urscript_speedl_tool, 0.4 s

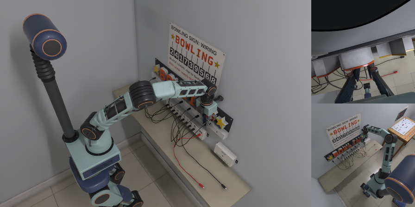R 289 967 876, 15 98 10, 57 0 -82, 22. Base. Camera 1205, 0 68 73, 100 -1 0

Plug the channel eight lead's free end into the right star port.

speedl(in_tool([-0.057, 0.107, -0.078, -0.11, -0.01, 0.60]), a=5)
rq_move(214)
set_base([0.000, 0.000, 0.000])
